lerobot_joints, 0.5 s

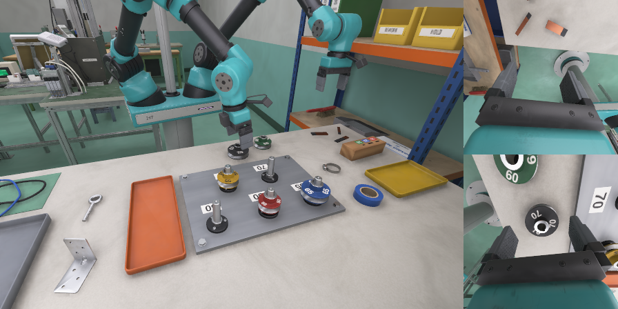R joints -24 55 90 -15 39 -49, 658 31 63, 1 17 -99, 100 -8 0, 92. L joints 8 33 91 -25 54 -9, 643 430 170, 1 0 -100, -26 -97 0, 78. Camera 1194 -289 380, -75 41 -52, 48 88 0
{"right_j1.pos": -24.1, "right_j2.pos": 54.8, "right_j3.pos": 90.4, "right_j4.pos": -15.4, "right_j5.pos": 39.3, "right_j6.pos": -49.2, "right_grip.pos": 98, "left_j1.pos": 8.4, "left_j2.pos": 33.3, "left_j3.pos": 91.3, "left_j4.pos": -24.6, "left_j5.pos": 54.2, "left_j6.pos": -9.0, "left_grip.pos": 83}

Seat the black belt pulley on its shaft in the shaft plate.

{"right_j1.pos": -23.1, "right_j2.pos": 57.2, "right_j3.pos": 91.0, "right_j4.pos": -16.5, "right_j5.pos": 36.2, "right_j6.pos": -48.7, "right_grip.pos": 98, "left_j1.pos": 8.4, "left_j2.pos": 33.3, "left_j3.pos": 91.3, "left_j4.pos": -24.6, "left_j5.pos": 54.2, "left_j6.pos": -9.0, "left_grip.pos": 83}
